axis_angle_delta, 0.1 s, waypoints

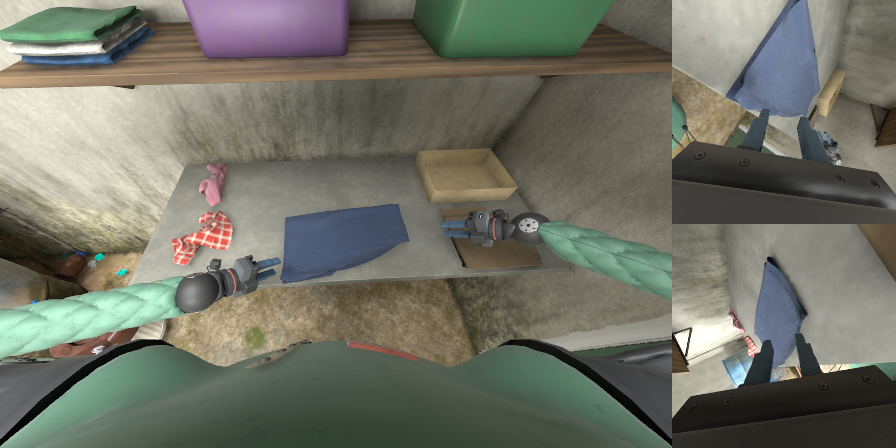R 535 -361 957, 38 72 -59, -27 -52 -81, 31. L 408 190 942, 54 -63 -55, 36 -42 83, 40. Base. Head 0 55. Camera 130 3 1572, 57 0 -82, 0 -100 0

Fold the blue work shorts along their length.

right position: -0.1 -0.2 0.0; rotation: 0.92 -0.37 -0.11 0.8; gripper: 3.2
left position: -0.1 -0.2 0.0; rotation: 0.46 -0.50 0.73 0.2
base: -0.9 -1.7 -8.6
head: 0.2 0.0
